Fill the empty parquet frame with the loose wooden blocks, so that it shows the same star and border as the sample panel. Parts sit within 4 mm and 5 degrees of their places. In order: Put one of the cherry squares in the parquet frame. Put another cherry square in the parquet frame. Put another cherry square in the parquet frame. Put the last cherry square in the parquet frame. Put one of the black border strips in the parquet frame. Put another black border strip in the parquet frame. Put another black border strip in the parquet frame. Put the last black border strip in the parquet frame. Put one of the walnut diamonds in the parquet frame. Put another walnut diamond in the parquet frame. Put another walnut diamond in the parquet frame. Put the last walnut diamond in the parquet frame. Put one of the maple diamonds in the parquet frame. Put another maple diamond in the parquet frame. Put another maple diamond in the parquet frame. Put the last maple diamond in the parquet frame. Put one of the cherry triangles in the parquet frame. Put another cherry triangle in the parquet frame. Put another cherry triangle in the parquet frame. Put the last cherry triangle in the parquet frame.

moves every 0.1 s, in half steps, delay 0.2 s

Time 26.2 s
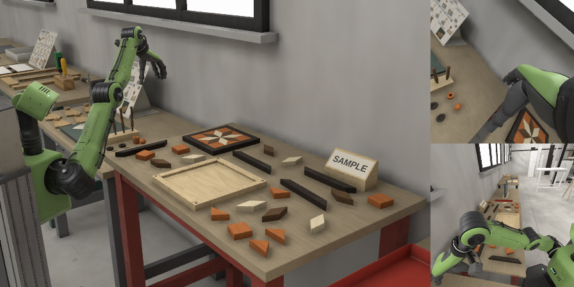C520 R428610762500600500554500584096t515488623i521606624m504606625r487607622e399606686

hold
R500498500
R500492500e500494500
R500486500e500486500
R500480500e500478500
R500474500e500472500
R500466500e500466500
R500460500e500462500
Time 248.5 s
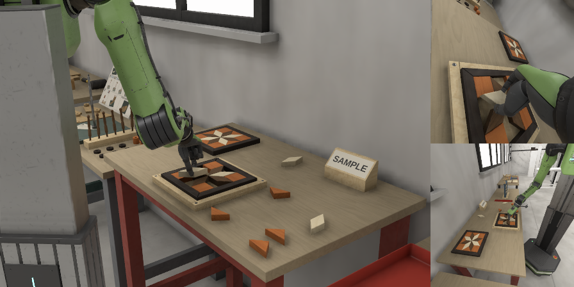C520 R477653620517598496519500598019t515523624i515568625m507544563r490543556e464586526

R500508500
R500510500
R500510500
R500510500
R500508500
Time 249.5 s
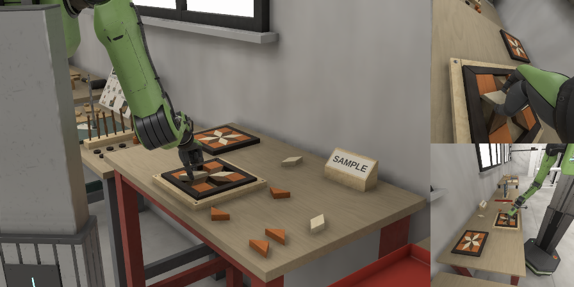C520 R477656620517599496519500598019t515523624i515568625m507544563r490543556e463586527

Rt500504499i500496499m500501500
Rt500499500i500501500m500499500
Rt500498500i500502500m500499500
Rt500497500i500503500
Rt500496500i500504500
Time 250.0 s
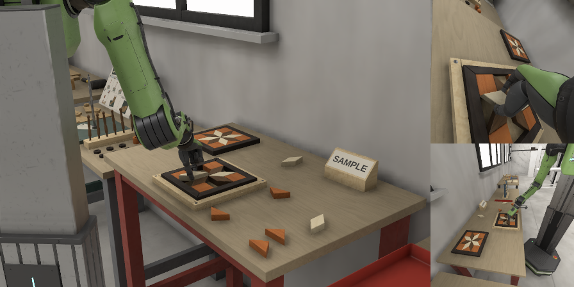C520 R477656620517599496519500598022t515521624i515570625m507544563r490543556e463586527

Ri500505500m500499505r500499504
Rt500499500m500500506r500499505
Rm500501507r500500506
Rm499500506r500499506
Rm499500505r500499505
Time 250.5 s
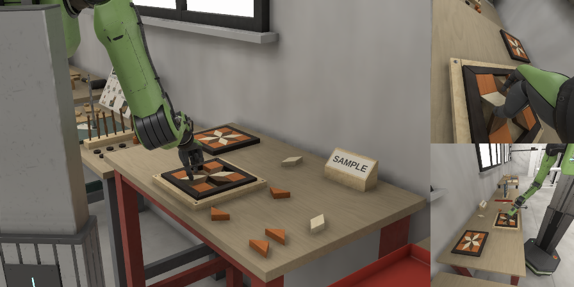C520 R477656620517599496519500598027t515517624i515576625m507544569r490542561e463586527

hold
Rm500500502
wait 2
R503486499
R509472496500506500500t500496500i500503500
R526464487503514504500
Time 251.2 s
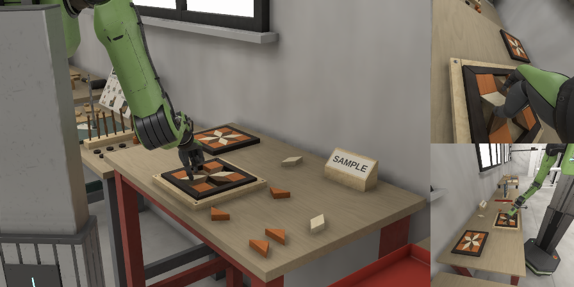C520 R477656619517599496519500598027t515518624i515576625m506543574r490541565e464586527

R541466475503524506500
R555476462504528509500
R564488455502530508500
R571498450501530507500
R576502448502530505500
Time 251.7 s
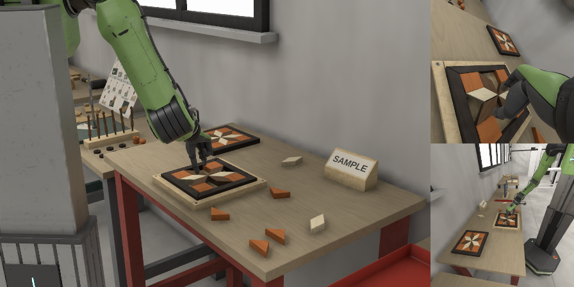C520 R486648613511599496536499593032t515514624i515579625m506543574r490541565e478577521

R579504448502530505500
R579504448502530505500
R582504447502532505500
R583500445501534503500
R583498445501534503500
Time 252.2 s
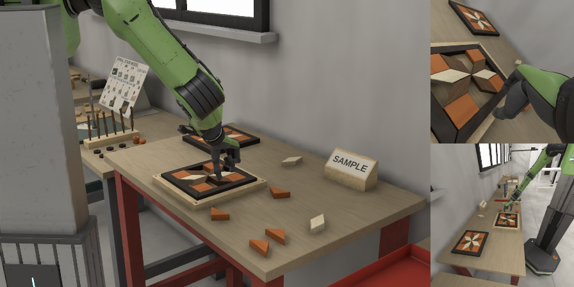C520 R507649599504600496561501579032t515514624i515579625m506543574r490541565e494561517

R580498446504536502500
R576500444504536502500
R574500440504536502500
R571500437504536500500
R571500434504536500500
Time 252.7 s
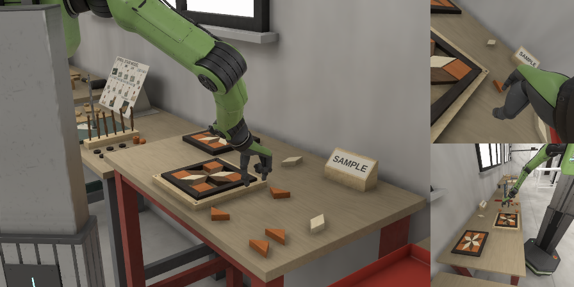C520 R529649584500600497583501556032t515514624i515579625m506543574r490541565e503548518

R567500432506534501500
R565500431508534502500
R565500431509534500500
R564500430509534500500
R557502433512534500500
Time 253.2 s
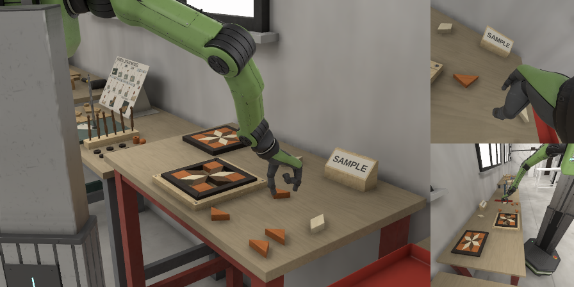C520 R547649566499600504597500526032t515514624i515579625m506543574r490541565e507541518

R552504439513534501500
R541512447516532500500
R530518457514528499500
R518518471512522500500
R507516483507514499500
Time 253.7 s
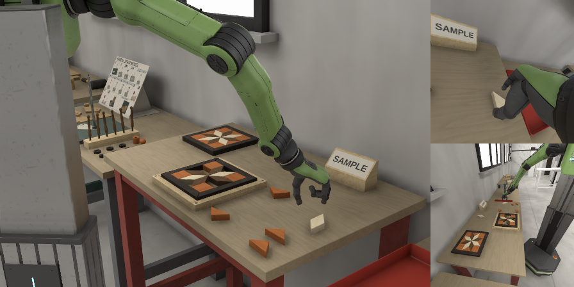C520 R562651550501599516600500496032t515514624i515579625m506543574r490541565e504544516

R502510492503508499500
hold
R500500500500500500500
hold
hold
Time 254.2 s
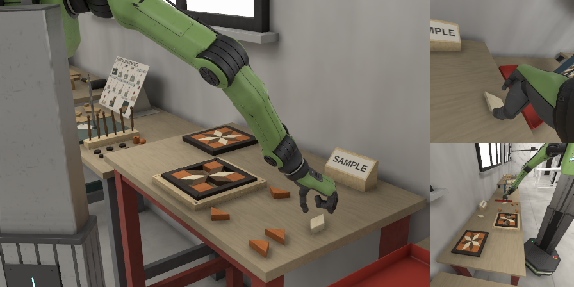C520 R563654547502598521599500487032t515514624i515579625m506543574r490541565e502547515

R498508499
R498518499
R500528500
R500534500500498500500
R500530500
R499522502
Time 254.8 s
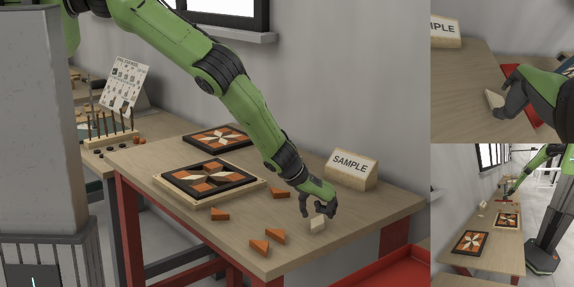C520 R563659547502598521599500487032t515514624i515579625m506543574r490541565e499555517

R499512502
hold
hold
Rt500505500i500496500
Rt500513500i500488500
Ri500488500
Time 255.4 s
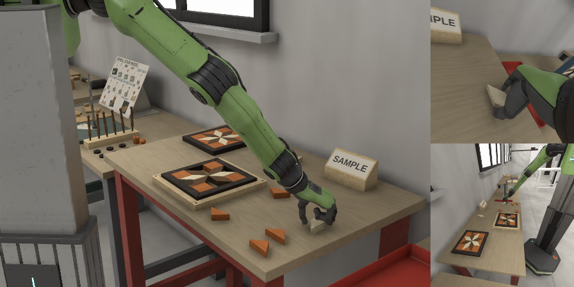C520 R563662547502598521599500487031t515515624i515578625m506543574r490541565e497558518

Rt500501500i500498500
Rt500503499i501495498m500500499
Rt501510498i502489497m500500497r500500497
Rt501515497i502485496
Rm500500497r500500497
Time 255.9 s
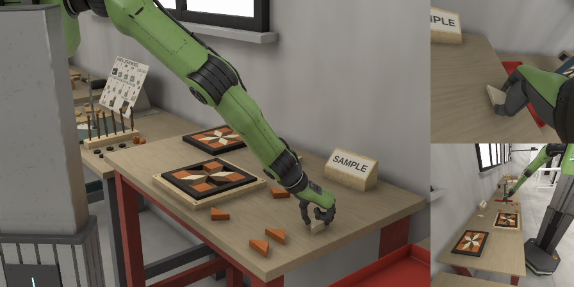C520 R563662547502598521599500487019t515522624i515570625m506543573r490541565e497558518

Rt501515497i501486497m500500497r500500497
Rm500500497
Rm500500497r500500497
R500498500m500500497r500501497
R500486500
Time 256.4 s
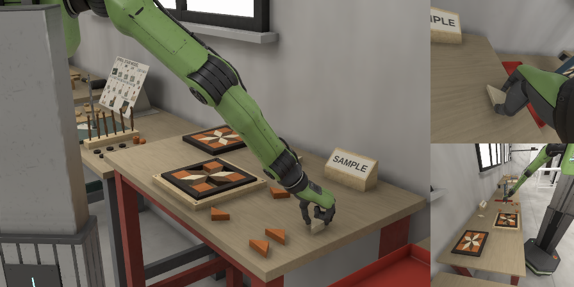C520 R563662547502598521599500487018t515523624i515569625m506543568r490541560e497558518

R501472503m500500497r500501498
R498454512496496498500
R488442525494492499500m500501497r500501498
R470442550493486501500
R453452568493484501500
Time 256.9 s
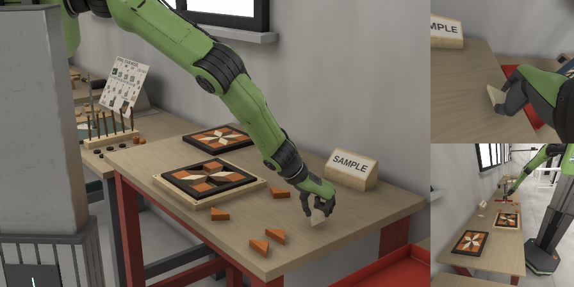C520 R563653549503598519600499490018t515523624i514569625m506544564r490542557e503547516

R441462577496482500500
R434468578496482500500
R432472574497484501500
R429474571500484500500
R426474569500484500500
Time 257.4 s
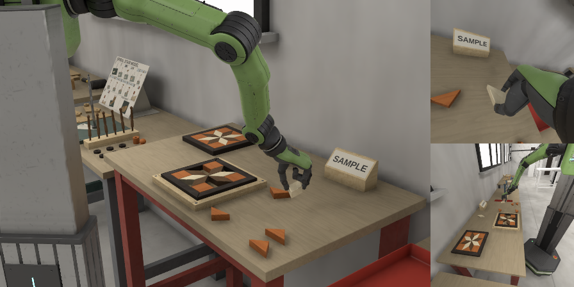C520 R547643569500599514600499506018t515523624i514569625m506544563r490543556e511535521

R422472567500482500500
R423470565501482503500
R423468561502482501500
R423464558504482502500
R422460555504482502500
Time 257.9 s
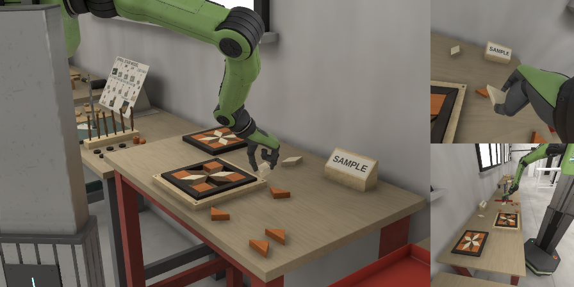C520 R526635586498599514598499521018t515523624i514569625m506544563r490543556e512535524

R423456553505482503500
R424452552505482503500
R426450548507482504500
R431452542507484504500
R446462532506488501500
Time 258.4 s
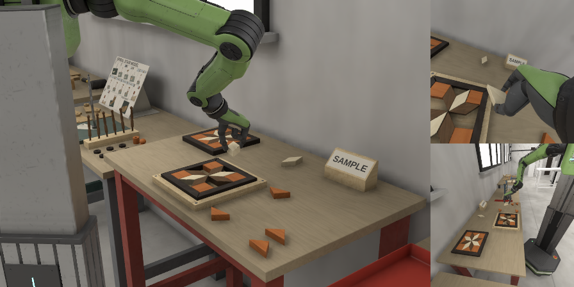C520 R505623600493598518593500537018t515523624i514569625m506544563r490543556e512536526

R463476521504492502500
R484488509504496502500
R495496504
hold
hold
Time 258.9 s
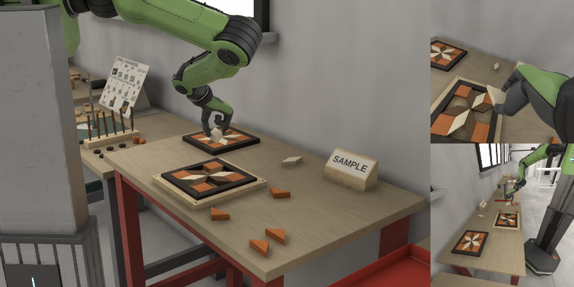C520 R497617605491597521590500543018t515523624i514569625m506544563r490543556e511538526

hold
hold
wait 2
R499500497
hold
hold
